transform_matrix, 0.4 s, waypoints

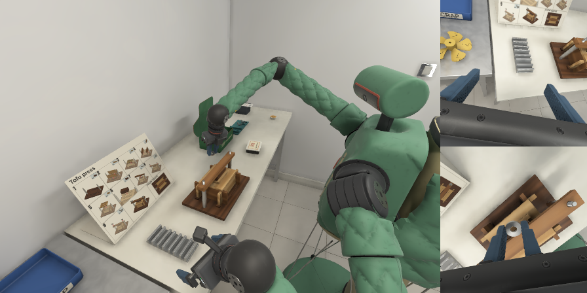R 663 155 215, 23 -9 -97, -35 -94 0, 25. L 376 612 232, 73 -16 -66, -15 -99 8, 110. Base. Camera 139 871 753, 48 -72 -50, -83 -55 0
right matrix: 0.907 -0.352 0.231 0.663 -0.340 -0.936 -0.092 0.155 0.249 0.005 -0.969 0.215; gripper: 0.025
left matrix: 0.668 -0.150 0.729 0.376 -0.045 -0.986 -0.163 0.612 0.743 0.076 -0.665 0.232; gripper: 0.110
base: 0.000 0.000 0.000

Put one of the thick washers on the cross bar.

right matrix: 0.936 -0.352 0.002 0.607 -0.352 -0.936 -0.011 0.291 0.006 0.009 -1.000 0.218; gripper: 0.000
left matrix: 0.667 -0.151 0.730 0.376 -0.045 -0.986 -0.162 0.612 0.744 0.075 -0.664 0.232
